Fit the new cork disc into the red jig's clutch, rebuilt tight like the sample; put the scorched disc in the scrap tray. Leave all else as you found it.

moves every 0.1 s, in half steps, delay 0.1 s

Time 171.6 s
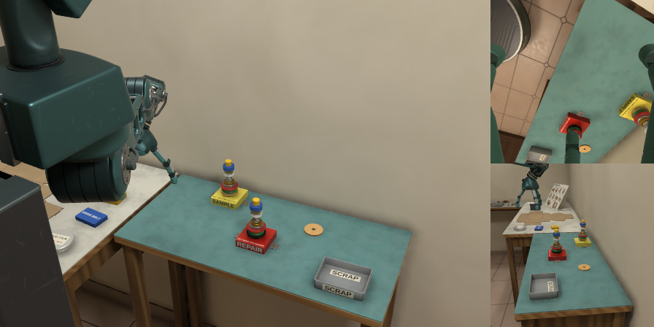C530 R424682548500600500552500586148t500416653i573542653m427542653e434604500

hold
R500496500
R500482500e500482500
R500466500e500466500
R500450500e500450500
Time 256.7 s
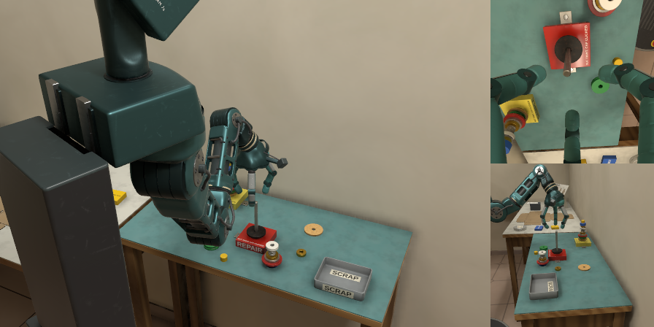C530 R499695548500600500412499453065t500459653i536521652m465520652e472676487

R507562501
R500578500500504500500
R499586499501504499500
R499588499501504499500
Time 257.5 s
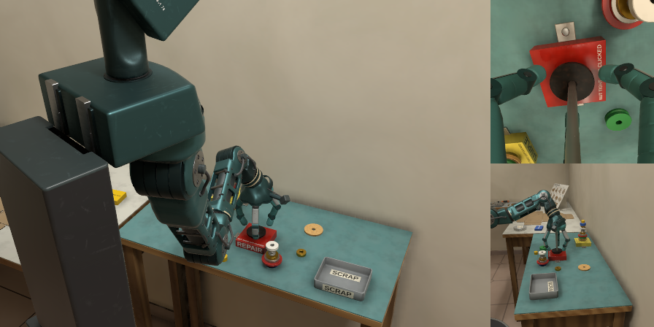C530 R500724548500600500410500457065t500459653i536521652m465520652e470682478

hold
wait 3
Rt500503500i498499500m502499500
Rt500505500i496497500m504498500
Rt500505500
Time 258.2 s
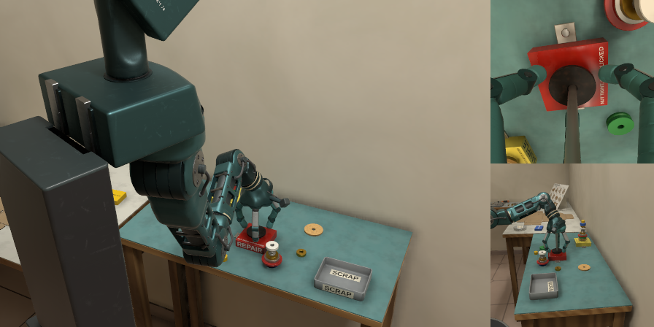C530 R500724548500600500410500457063t500461653i535520652m465520652e470682477

Rt500505500i496497500m504498500
Rt500505500i496497500m504498500
Rt500505500i496498500m504498500
Rt500505500i496498500m504498500
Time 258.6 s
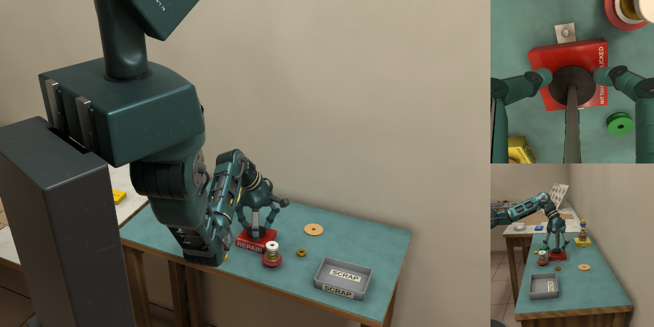C530 R500724548500600500410500457051t500467653i530517652m470517652e470682477

Rt500501500i496497500m501500500
Rt500503499i496498499m504498499
Rt500506497i493496497m508495497
Rt500507498i493496497m509495497
Rm507496498
Rt500503499i494497498m506497498
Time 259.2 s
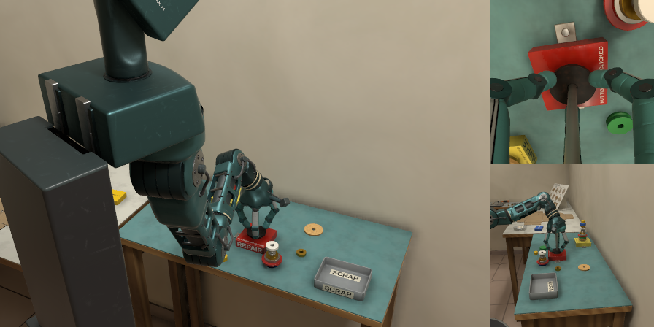C530 R500724548500600500410500457040t500474651i525515651m474515651e470682478

Rt500503499i493496498m507496498
Rt500504499i492495498m508495498
R500502500t500505499i491495497m509495497
Rt500506498i489494496m510494496
R500502500t500507497i488493495m512493495
R500500500t500508497i487493495m513493495
R500498500i486492494m514492494
R500494500500504500500t500510497i485491494m515491494
R500486500500508500500t500510496i484491493m516491493
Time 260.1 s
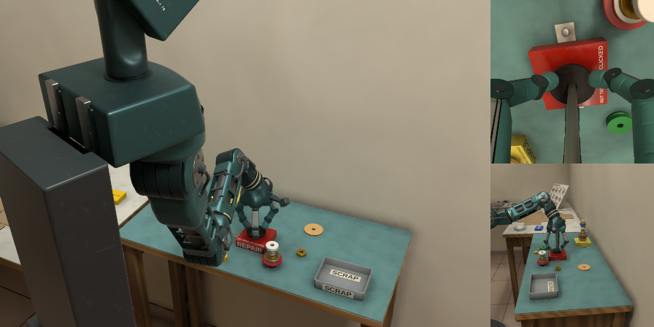C530 R500724548500600500410500457040t500474651i525514652m474515652e470682478

R500470500500508500500t500511495i483490492m517490492
R501456501500508500500t500512495i482490492m518490492
R501444501500506500500i481489491m519489491
R500440500500506500500
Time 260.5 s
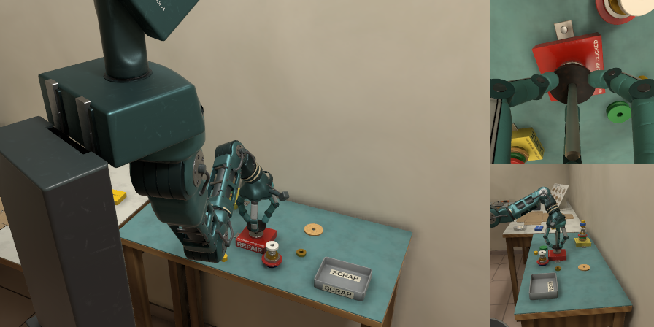C530 R500717548500600500407500462040t500474651i525514652m474515652e471681480

R500438500
R500438500499504501500
R500438500497506500500
R501440501499506499500
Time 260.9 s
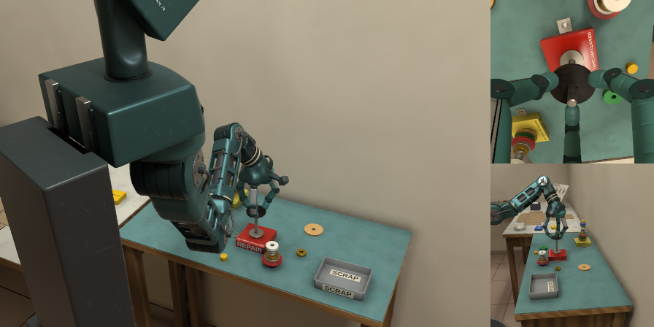C530 R500704548500600500406500465040t500474651i525514652m474515652e471678484

R500448500500504500500
R501458499500504500500
R514474491500506500500
R526490481500506500500
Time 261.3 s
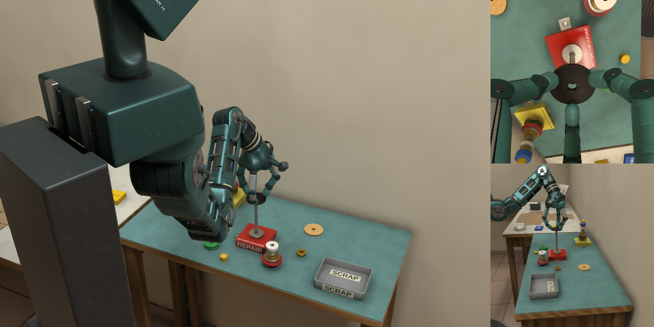C530 R500694548500600500405500469040t500474651i525514652m474515652e472675489

R543502469500506500500
R555508458
R566514449500504500500
R570518445500506500500
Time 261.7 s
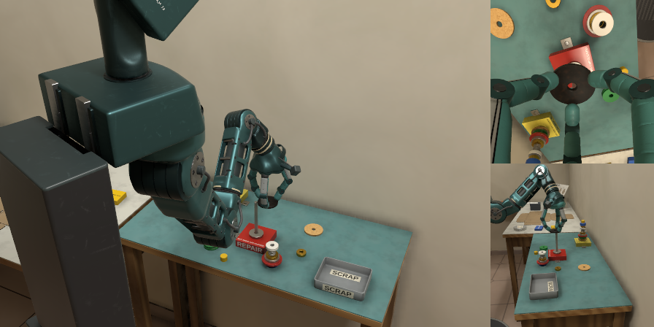C530 R511695539500600500404500472040t500474651i525514652m474515652e477677484

R570520445
R570520448500506500500
R572522446499506499500
R572524446499506499500
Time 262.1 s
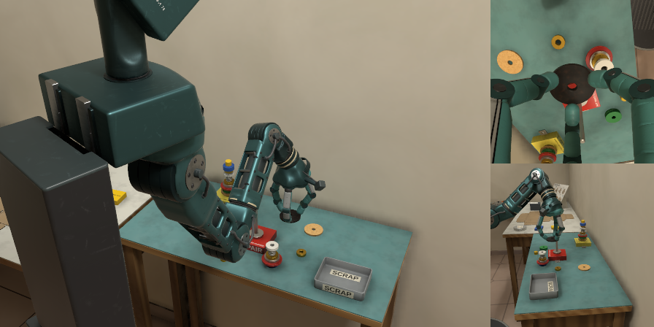C530 R526699528500600500403500476040t500474651i525514652m474515652e483680477

R570526445500504500500
R572528446500504500500
R570532445500506500500
R570534448
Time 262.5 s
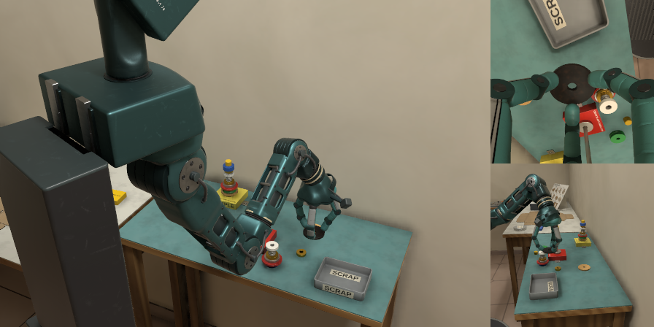C530 R540705517499600499402499480040t500474651i525514652m474515652e488682470

R566536449500506497500
R560540452500506497500
R549544461500506500500
R536544473500504500500
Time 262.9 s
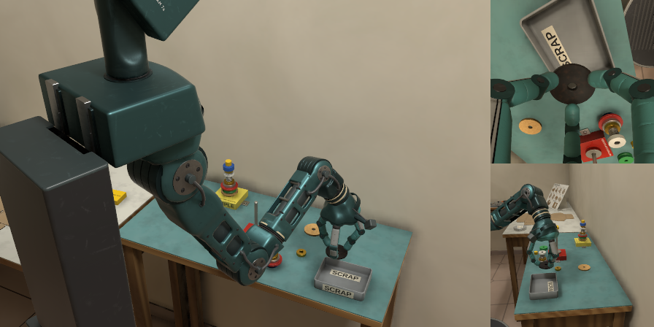C530 R552712508500600499401500483040t500474651i525514652m474515652e491683465

R518536487
R505526494
R500514500500502500500
hold
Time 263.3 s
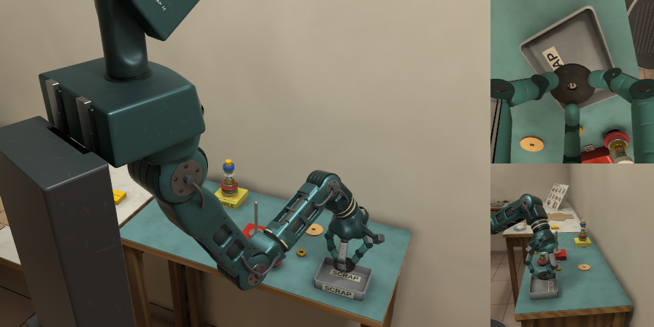C530 R555719506500600499401500485040t500474651i525514652m474515652e491684463

hold
hold
R501508501
R504516501
R503528500
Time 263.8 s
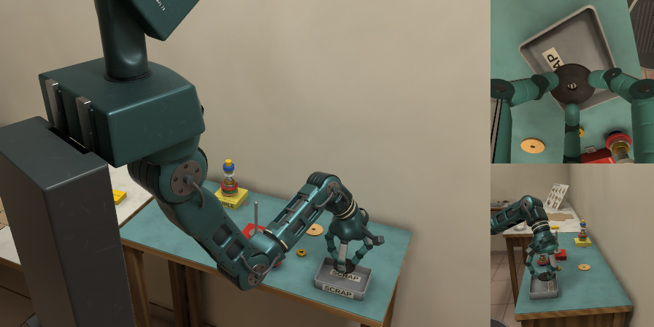C530 R556721506499600499401499485040t500474651i525514652m474515652e491684463

R503534500
R500540500
R500536500501500499500
R500528500
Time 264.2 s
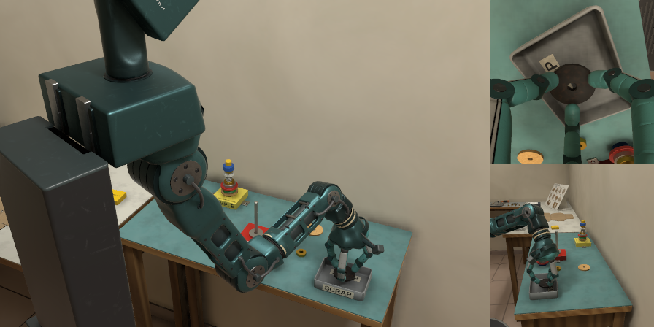C530 R556728506499600499401499485040t500474651i525514652m474515652e490684462

R500518500
hold
hold
hold
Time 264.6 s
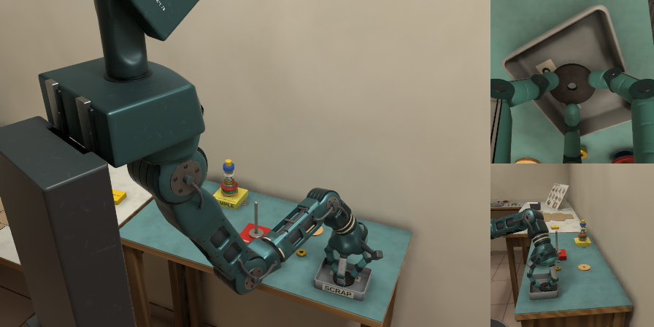C530 R556731506500600500401500485040t500474651i525514652m474515652e490685461

Rt500511496i484490493m517490493
R500500500500498500500t500503499i492496497m508495497
Rt500493501i502501500m498501500
R500498500t500490501i506503501m494503501
R500490500t500489501i507504501m493504501
R500478500t500494501m495503501
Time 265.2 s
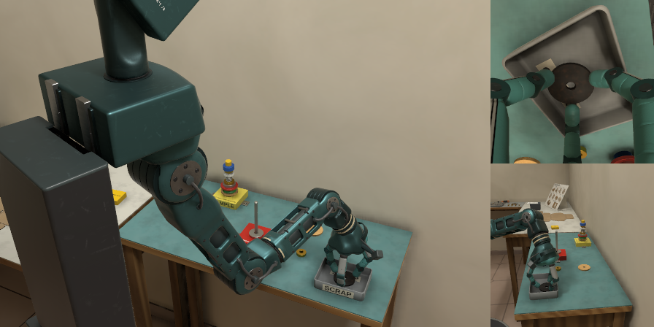C530 R556730506500600500401500484051t500465652i529517652m471517652e490685461

R500460500500498500500t500499500
R497448503500496500500i501500500
R495448520500494500500
R492458541500490500500
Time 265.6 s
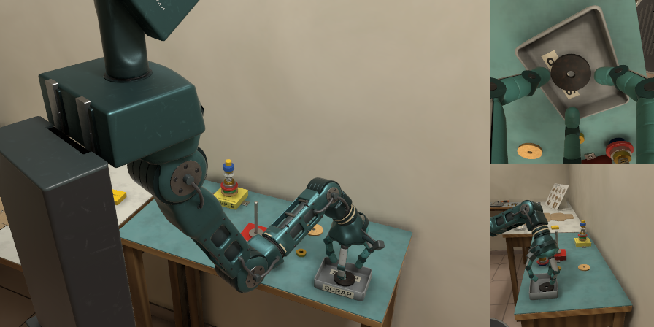C530 R556722506500600500401500483056t500464652i531518652m469518653e490684462

R484470570499488501500
R478482591499486501500
R473492606500486500500
R472500610500488500500
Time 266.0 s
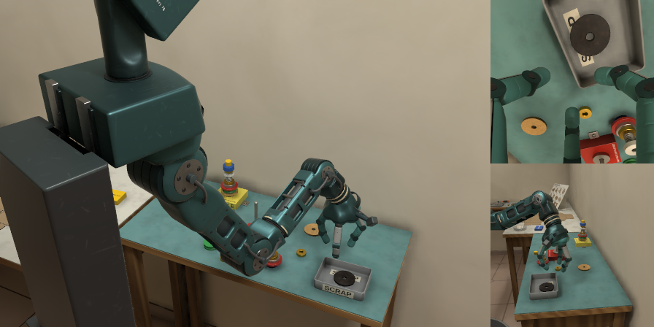C530 R552717521500600499403499474056t500464652i531518652m469518653e493680470

R472506613500488500500
R473510614503488500500
R474514610503488500500
R475518600501488499500
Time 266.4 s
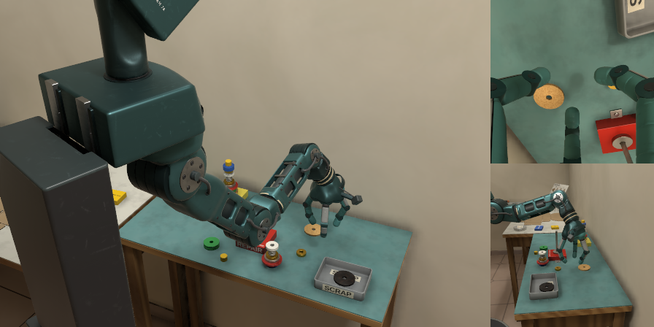C530 R547718545500600499406500466056t500464652i531518652m469518653e494672483

R480526580500488500500
R487532556500488500500
R493532529503492500500
R497526509503496500500
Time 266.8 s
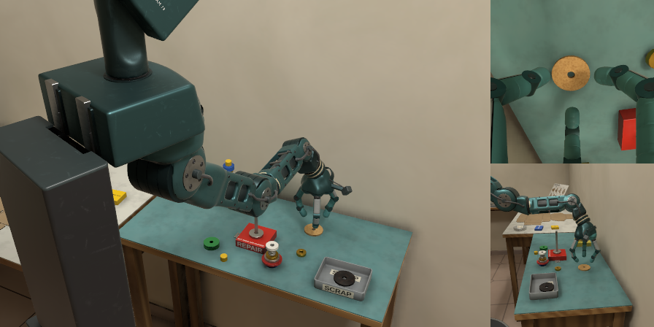C530 R543724560500600499409499458056t500464652i531518652m469518653e495660496

R500516497
R501506499
hold
R500500500
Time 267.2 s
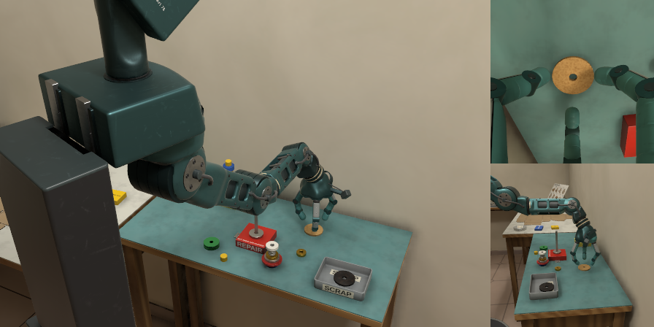C530 R543726560500600500410500457056t500464652i531518652m469518653e495660496

Rt500497500i502501500m498501500
R500506497t500495500i505503500m495503500
R500512497
R500518497i503502500m497502500
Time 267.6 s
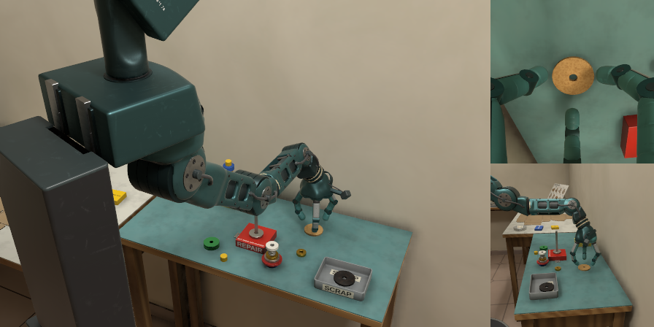C530 R543728560500600500410500457064t500460652i535520653m465520653e495660496

R500518500t500499500
R500520500500502500500
R500518500
R499512499
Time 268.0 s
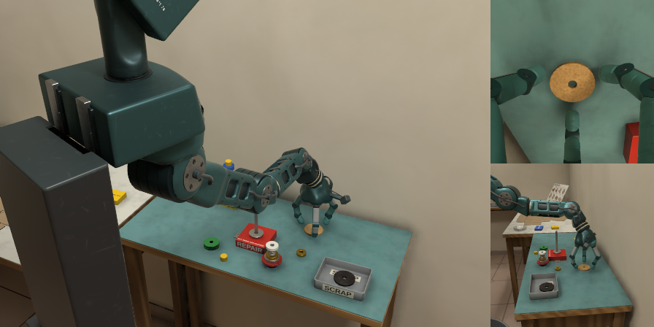C530 R543732560500600500409499458066t500459652i536521653m464521653e495659496

hold
hold
hold
Rt500505500i496497500m505497500
hold
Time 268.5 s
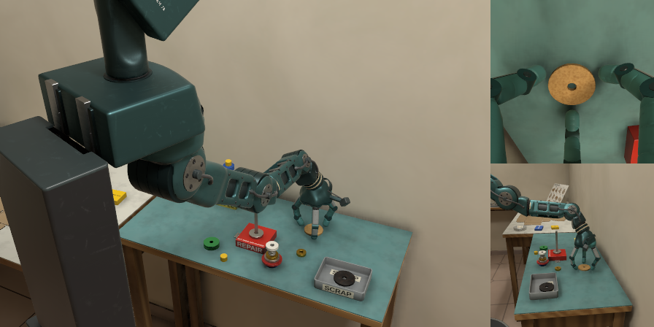C530 R543732560500600500409500458066t500459652i536521653m464521653e495659496

Rt500505500i496497500
Rt500505500i496497500m505497500
Rt500505500i496497500m505497500
Rt500505500i496497500
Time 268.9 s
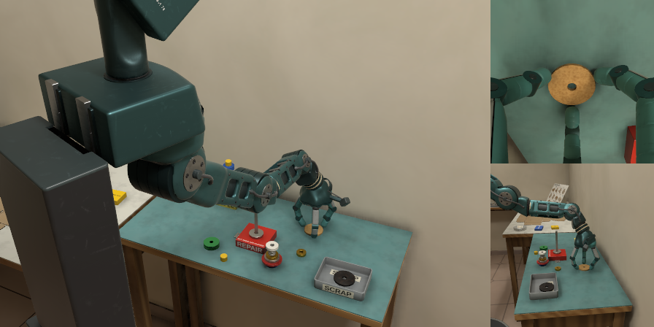C530 R543732560500600500409500458052t500466652i530518652m470517653e495659496

Rt500505500i496497500m505497500
Rt500499500i496497500m501500500
Rt500503499i495497498m505497498
Rt500507498i491495497m509495497
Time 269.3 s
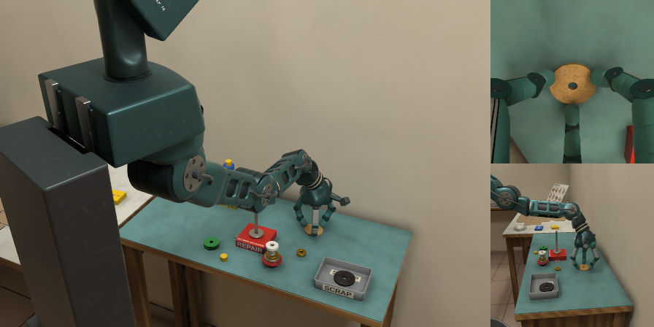C530 R543732560500600500409500458045t500469653i526515653m473515653e495659496

Rt500509498i492495497m510494497
Rt500507498i491495497m510494497
Rt500507498i490494496m511494496
Rt500508497i489494495m512493495
Rt500509497i488493495m513493495
Rt500510496i487492494m514492494
R500502500t500511496i486492494m515491493
Rt500512496i485491494m516491493
R500500500t500513495i483490492m517490492
R500496500m518490492
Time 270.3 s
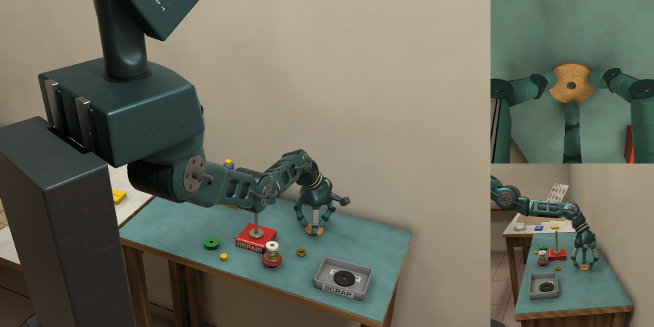C530 R543732560500600500409500458040t500472652i525514652m476514652e495659496

R500490500t500514494i481489491m519489491
R496476499t500515494m520488490
R484458496
R470442491
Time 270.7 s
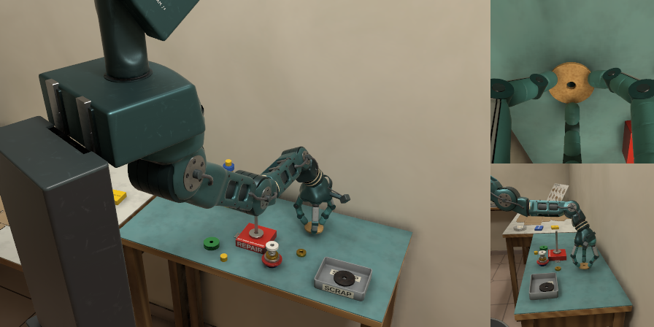C530 R542729559500600500409500458040t500472652i525514652m476514652e495660496

R456428489
R446424485
R439424484
R437432483497498500500
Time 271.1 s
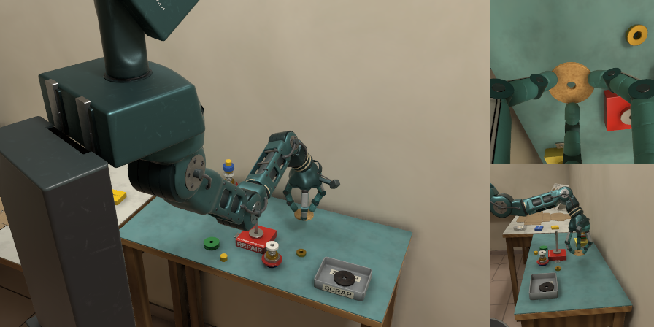C530 R531712556500600500409500458040t500472652i525514652m476514652e487669491

R437438483
R439446484
R439450484
R437456483
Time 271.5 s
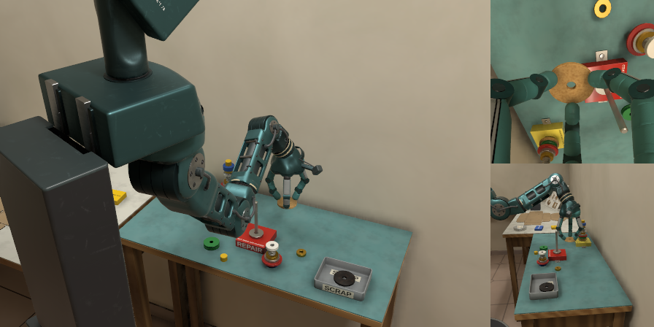C530 R518701553501600500410500457040t500472652i525514652m476514652e481672490

R437462483
R439470484
R443478485
R450490486
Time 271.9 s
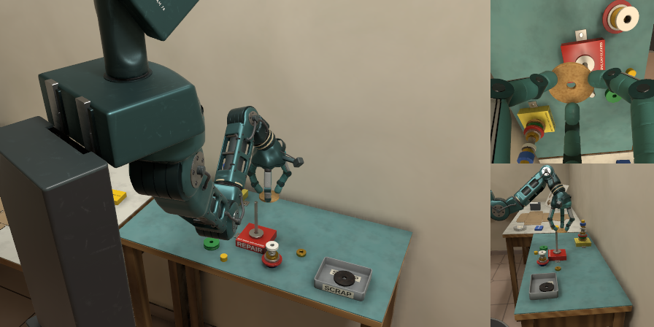C530 R507694550500600500410500457040t500472652i525514652m476514652e477673490

R463500490
R479504494
R490504496
hold
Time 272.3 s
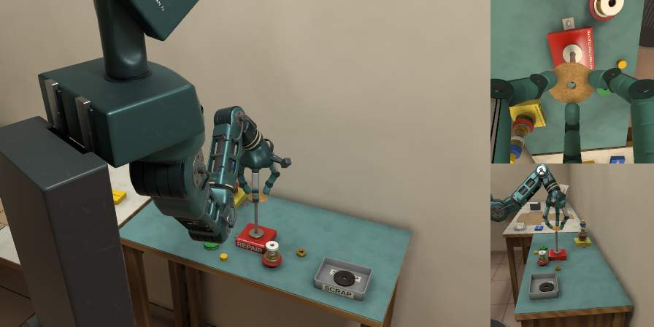C530 R500694548500600499410500457040t500472652i525514652m476514652e473675488

hold
hold
R500508500
R497514500
R497518500
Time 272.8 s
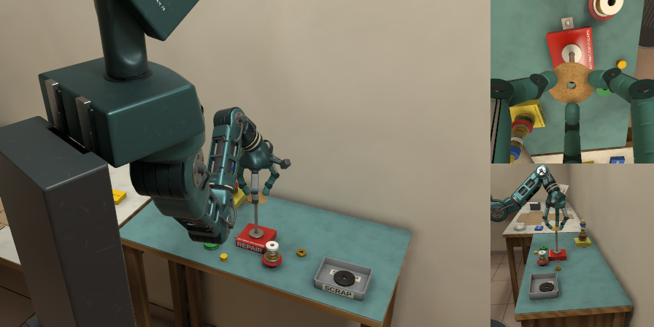C530 R500696548500600499410500457040t500472652i525514652m476514652e472676488

R499518501
R500524500
R500530500
R500532500
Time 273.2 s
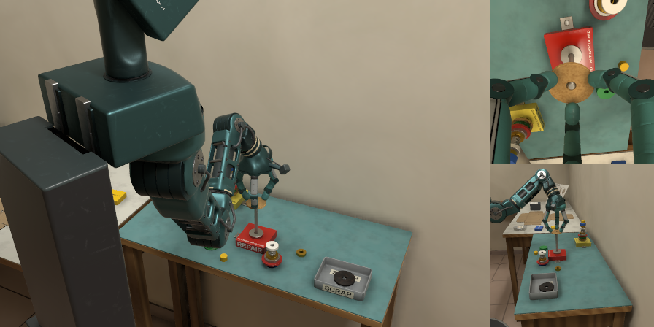C530 R499701548500600499410500457040t500472652i525514652m476514652e472677486

R501532501
R500534500
R501538499
R500550500
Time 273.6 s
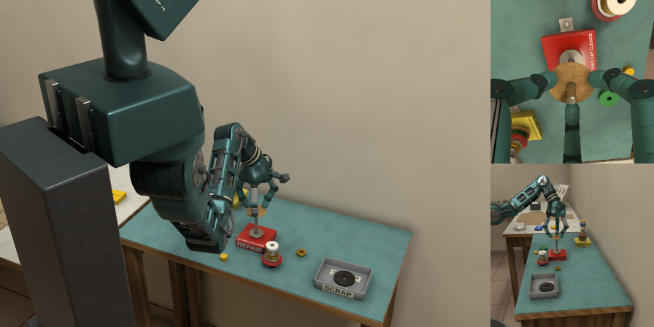C530 R499707548500600499410500457040t500472652i525514652m476514652e471678484

R500562500
R500566500
R500560500503500500500
R500544500
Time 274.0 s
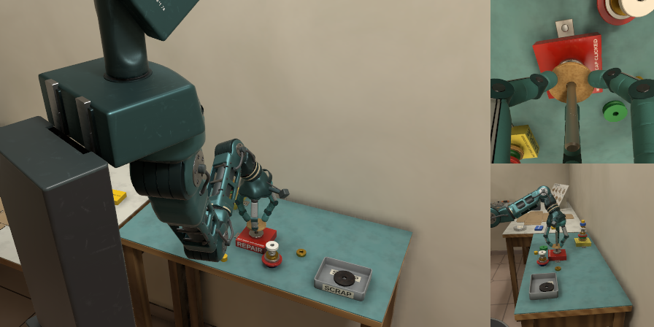C530 R499720548500600499410500457039t500473652i525514652m476514652e470681479

R501526499
R501510501
R500504500
hold
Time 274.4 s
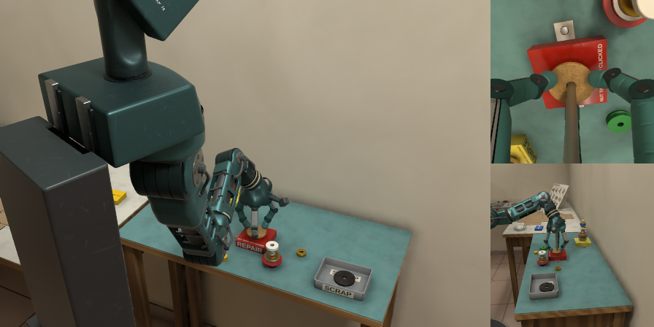C530 R499724548500600500410500457039t500473652i525514652m476514652e470682478

hold
Rt500513495i483490492m518490492
Rt500504498i492496496m508496496
Rt500494500i503502500m496502500
R500498500t500490501i508504501m492505501
R501490501t500489501i509505501m491505501
R501478501t500494501i506504501
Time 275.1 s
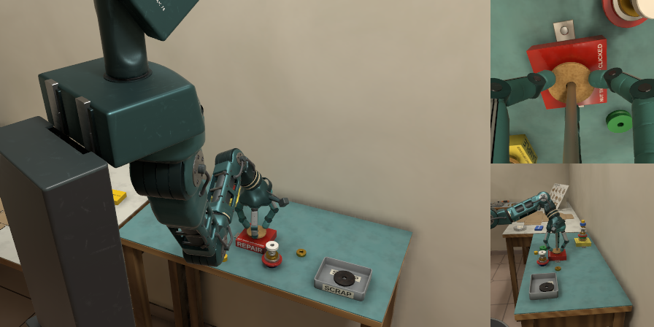C530 R499724548500600500410500457050t500466652i529517652m471516652e470682478

R500456500i502501500m498501500
R500436500
R500420500t500501500
R500414500
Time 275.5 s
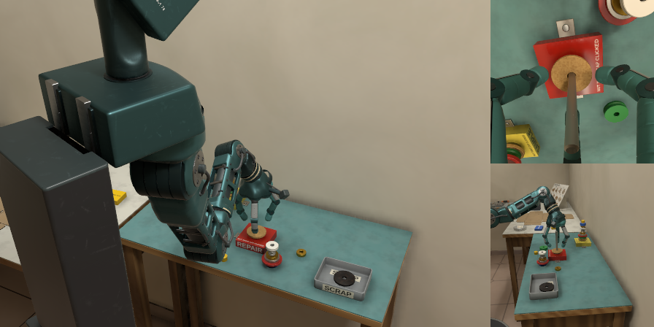C530 R500714548500600500410500457059t500462653i532519653m468519653e471680481

R500414500
R497422500
R490440499
R477458498
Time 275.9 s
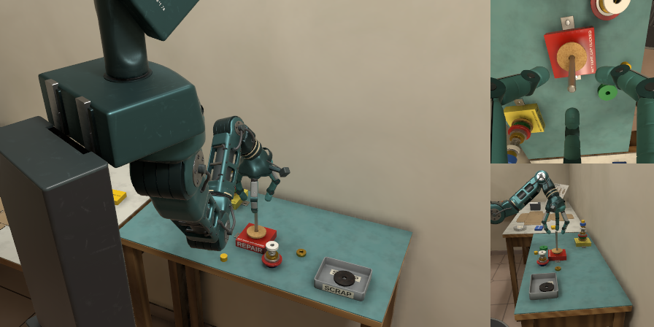C530 R499699548500600500410500457058t500463653i532519653m468519653e472677486

R460480496
R446496494
R437520491
R435540491
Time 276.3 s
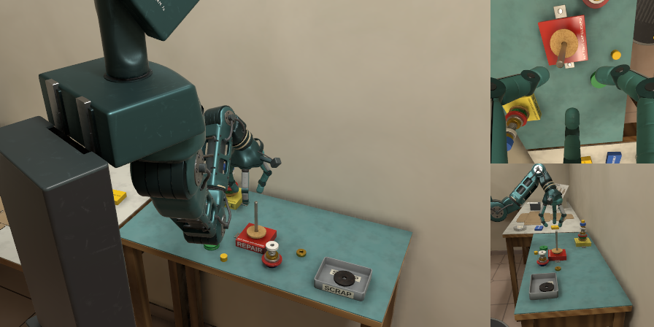C530 R491693547500600500410500457058t500463653i532519653m468519653e467677487

R432560491
R433570493
R436582493
R442588492
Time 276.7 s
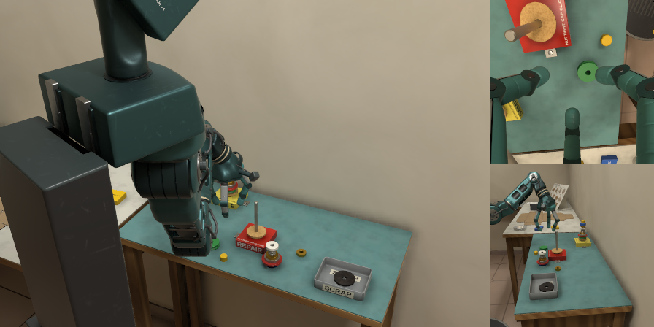C530 R477706545500600500410500457058t500463653i532519653m468519653e460682479

R453590492
R467582494
R483560498
R494538500
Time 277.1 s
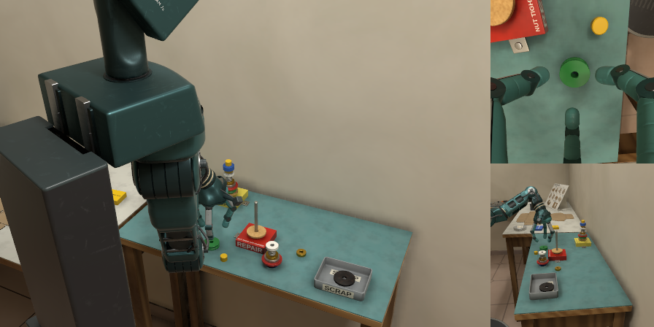C530 R468723544500600500410500457058t500463653i532519653m468519653e458685473

R500518500
hold
hold
hold
hold
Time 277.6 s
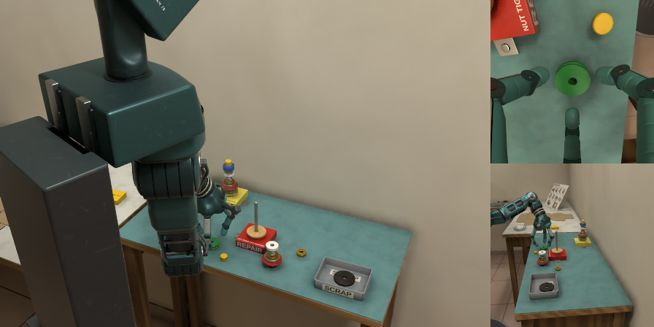C530 R468727544500600500410500457058t500463653i532519653m468519653e458685473

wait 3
R499510499
R499520499
R499526499
R500524500
hold
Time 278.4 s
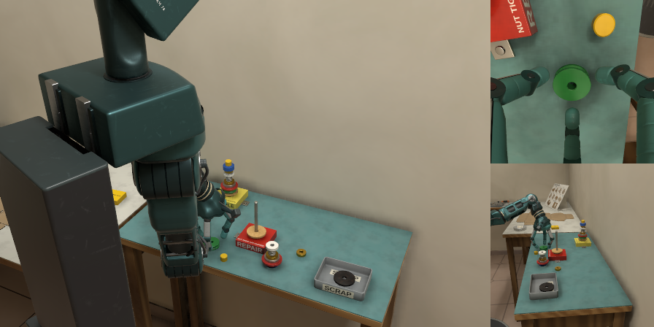C530 R467730544500600500410500457058t500463653i532519653m468519653e458686472

hold
R500500500
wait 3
Rt500506500i495497500m505497500
hold
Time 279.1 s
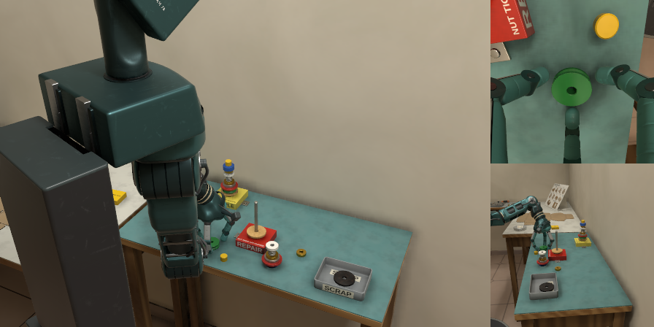C530 R467732544500600500410500457058t500463653i532519653m468519653e458686472

Rt500506500m505497500
Rt500506500i495497500m505497500
Rt500506500i495497500m505497500
Rt500501500m502499500
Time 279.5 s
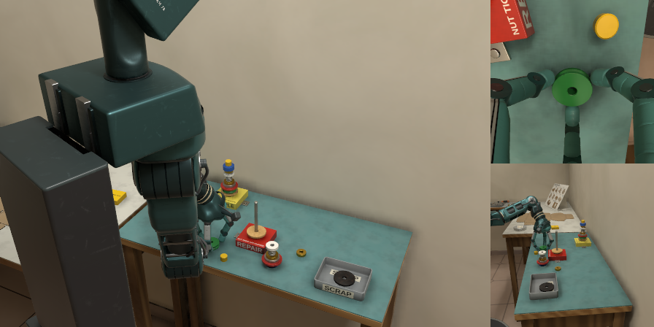C530 R467732544500600500410500457044t500471653i527515653m473515653e458686472

Rt500503498i497498498m504498498
Rt500507497i492495496m509495496
Rt500511496i488493495m514492494
Rt500511496i487493495
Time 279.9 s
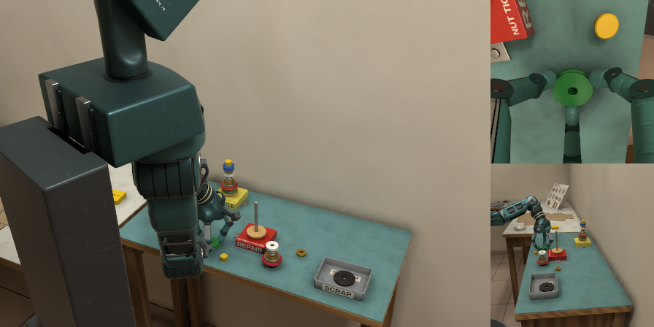C530 R467732544500600500410500457041t500472652i525515652m475515652e458686472

R500496500
R500490500
R500474500
R501456501
R507434501
